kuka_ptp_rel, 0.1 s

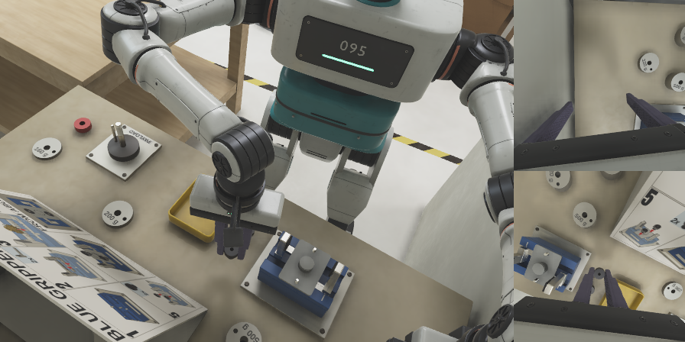R joints 100 21 -93 82 -81 92 -127, 505 -80 69, 0 0 -100, 14 -99 0, 24. L joints 85 15 -46 42 53 -113 17, 626 241 99, 0 0 -100, 0 -100 0, 128. Torso joints 239. Camera 811 6 702, -60 -13 -79, -34 93 10

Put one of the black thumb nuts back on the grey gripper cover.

R: PTP_REL {A1 1.16, A2 -2.73, A3 0.91, A4 -3.60, A5 0.73, A6 1.59, A7 -2.99}
R: GRIP(18.9)
L: PTP_REL {A1 -0.01, A2 0.01, A3 0.01, A4 0.05, A5 0.00, A6 -0.02, A7 0.03}
